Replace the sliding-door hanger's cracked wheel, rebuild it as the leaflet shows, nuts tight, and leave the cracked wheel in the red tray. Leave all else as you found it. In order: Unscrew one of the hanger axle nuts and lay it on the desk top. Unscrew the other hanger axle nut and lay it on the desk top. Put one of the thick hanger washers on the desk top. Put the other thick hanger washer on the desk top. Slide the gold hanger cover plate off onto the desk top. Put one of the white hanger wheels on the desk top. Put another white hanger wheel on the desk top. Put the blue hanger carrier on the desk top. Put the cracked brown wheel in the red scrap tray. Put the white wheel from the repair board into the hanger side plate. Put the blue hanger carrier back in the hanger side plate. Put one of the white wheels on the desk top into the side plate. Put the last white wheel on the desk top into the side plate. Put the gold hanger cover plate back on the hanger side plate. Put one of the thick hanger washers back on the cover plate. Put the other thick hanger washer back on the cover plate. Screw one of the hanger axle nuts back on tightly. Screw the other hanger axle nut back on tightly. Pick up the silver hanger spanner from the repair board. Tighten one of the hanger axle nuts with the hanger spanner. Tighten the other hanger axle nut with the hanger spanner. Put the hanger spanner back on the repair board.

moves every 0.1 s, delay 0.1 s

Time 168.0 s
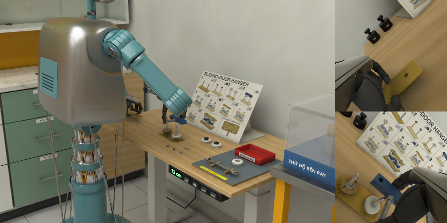C518 R508665714500600500585500553075t515503625i521593626m504594625e511616631 L453687795500600499420500440017t518476607i517433608m506455563e367613801

R531499460e505465457
R530499459
R531499459
R531500460
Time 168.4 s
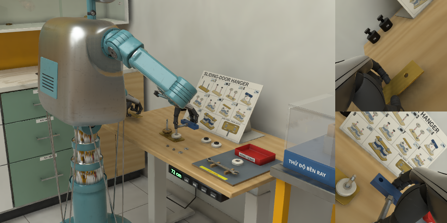C518 R521664697500600500584500554075t515503625i521593626m504594625e513602613 L453687795500600499420500440017t517476607i517433608m506455563e367613801

R530505462
R523518470
R516533479
R508543489
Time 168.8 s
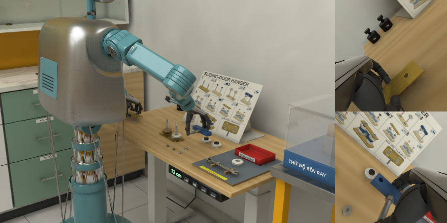C518 R533668682500600500584500554075t515503625i521593626m504594625e511590602 L453687795500600499420500440017t517476607i517433608m506455563e367613801

R502544497
R499533500
R499519500
R500508500
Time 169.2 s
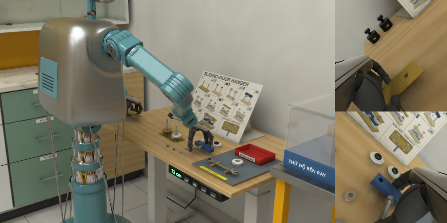C518 R535685679500600500584501554075t515503625i521593626m504594625e509598604 L453687795500600499420500440017t517476607i517433608m506455563e367613801

hold
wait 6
R500500500t500514500i500491501m500495500
Rt499500500i500499500m500499500
Rt500499500i500501500m500501500
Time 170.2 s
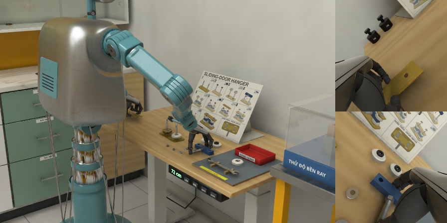C518 R535687679500600500584500553076t515503625i521593626m504594625e509599605 L453687795500600499420500440017t517476607i517433608m506455563e367613801

Rt500499500i500502500m500502500
Rt500499500i500503500m500503500
Rt500498500i500503500m500503500
Rt501491499i500508499m500508500
Rt500491499i500506499
